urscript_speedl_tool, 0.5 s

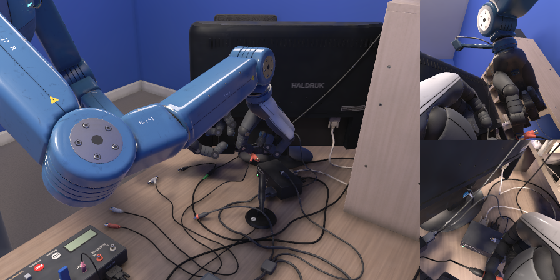R 113 527 878, -35 94 5, 90 32 29, 0, tips 24 54 154, 26 75 158, 9 62 97, -14 59 86, -30 57 78. L 57 503 911, 90 44 1, -43 88 -20, 8, tips 25 -46 155, 25 -87 157, 9 -62 105, -14 -57 94, -30 -55 84. Camera 659, 0 48 88, 100 0 0

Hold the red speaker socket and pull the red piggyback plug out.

speedl(in_tool([0.000, 0.000, 0.000, 0.00, 0.00, 0.00]), a=5) # right
rq_move(255) # right
set_thumb([0.000, 0.000, 0.000]) # right
set_index([0.000, 0.000, 0.000]) # right
set_middle([0.000, 0.000, 0.000]) # right
set_ring([0.000, 0.000, 0.000]) # right
set_little([0.000, 0.000, 0.000]) # right
speedl(in_tool([0.004, 0.004, 0.031, 0.00, 0.00, 0.00]), a=5) # left
rq_move(241) # left
set_thumb([0.000, 0.000, 0.000]) # left
set_index([0.000, 0.000, 0.000]) # left
set_middle([0.000, 0.000, 0.000]) # left
set_ring([0.000, 0.000, 0.000]) # left
set_little([0.000, 0.000, 0.000]) # left
